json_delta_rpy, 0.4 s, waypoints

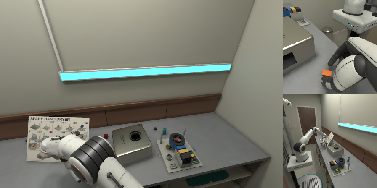R 512 285 44, 29 -41 -87, -81 -59 0, 22, tips 21 36 176, 21 97 178, 9 61 106, -14 57 93, -30 55 84. Base. Camera 31 137 776, 86 -21 -47, -24 -97 0

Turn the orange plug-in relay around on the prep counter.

{"arm": {"position": {"x": -5.6, "y": -2.7, "z": -23.6}, "rotation": {"roll": 0.6, "pitch": -1.0, "yaw": 0.5}, "thumb": {"thumb_x": -0.3, "thumb_y": -0.4, "thumb_z": 0.0}, "index": {"index_x": -0.3, "index_y": -0.4, "index_z": -0.1}, "middle": {"middle_x": -0.1, "middle_y": 0.2, "middle_z": 0.3}, "ring": {"ring_x": -0.1, "ring_y": 0.0, "ring_z": 0.2}, "little": {"little_x": 0.0, "little_y": 0.1, "little_z": -0.5}}, "base": {"forward": 0.2, "left": 0.0, "turn_left": 0.0}}
